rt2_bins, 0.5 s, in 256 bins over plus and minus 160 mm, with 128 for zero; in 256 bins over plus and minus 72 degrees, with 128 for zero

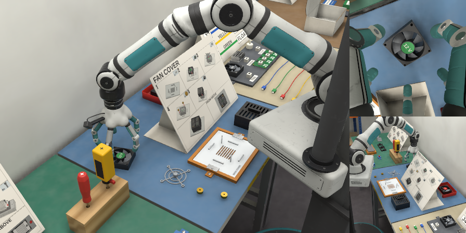R 496 468 89, -1 0 -100, 65 -76 0, 114, tips 0 -65 147, 62 -20 146, 38 53 147, -39 53 147, -62 -20 147. Base. Camera -421 884 922, 66 -46 -59, -58 -81 -1

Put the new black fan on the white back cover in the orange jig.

0 128 127 112 128 128 128 70 128 128 128 128 128 128 128 128 128 128 128 128 128 128 128 128 128 128
